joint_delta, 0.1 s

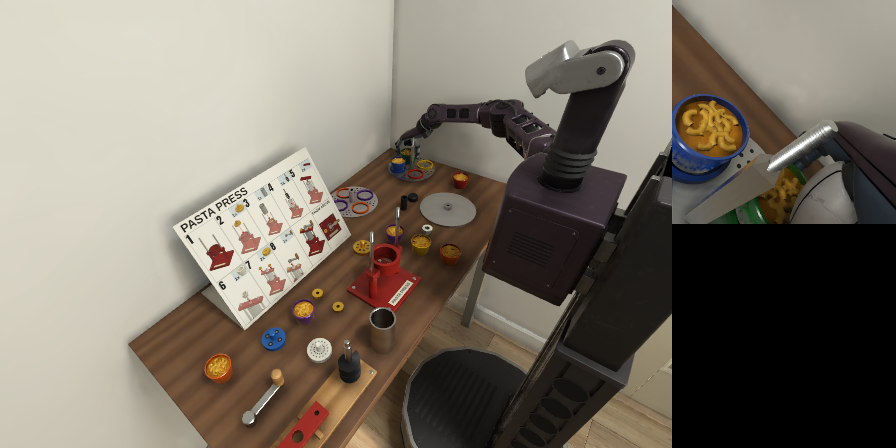R joints 86 56 -106 47 118 -39 -27, 606 -451 41, 0 0 -100, 99 12 0, 61, tips 12 2 104, 20 76 105, 5 76 105, -9 34 55, -19 34 48. Torso joints 596. Base. Camera -2 607 739, 53 -54 -65, -76 -65 -8

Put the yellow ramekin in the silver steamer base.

R506502499504496497504503t500498500i500502500m500502500r500500500l500500500
